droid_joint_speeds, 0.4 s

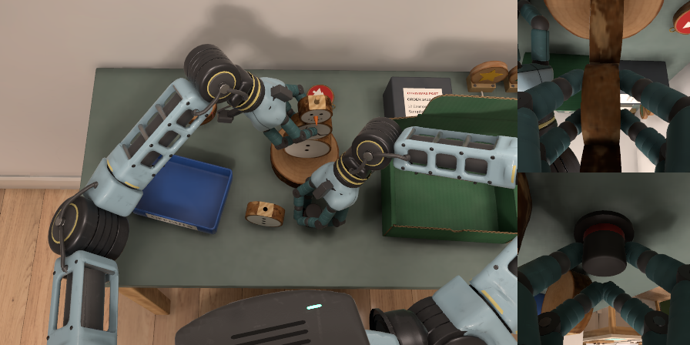R joints -48 120 37 127 -51 52 19, 339 -142 32, -18 48 -86, -94 -35 0, 24, tips 19 -20 130, 19 21 131, -19 4 130, -19 -6 130. L joints 74 2 -55 74 -92 84 54, 469 -152 153, -13 -64 -75, 98 -20 0, 19, tips 19 16 130, 19 -19 131, -19 -18 131, -19 17 131. Torso joints 548. Base. Camera 88 17 975, 35 -9 -93, -21 -98 1

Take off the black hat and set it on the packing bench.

[0.00, 0.00, 0.00, 0.00, 0.00, 0.00, 0.00, 0.78, 0.000, -0.071, 0.030, 0.000, 0.114, 0.068, 0.000, 0.109, 0.079, 0.000, -0.106, 0.074, 0.00, 0.00, 0.00, 0.00, 0.00, 0.00, 0.00, 0.96, 0.000, 0.000, 0.000, 0.000, 0.000, 0.000, 0.000, 0.000, 0.000, 0.000, 0.000, 0.000, 0.000, 0.000, 0.000, 0.000]
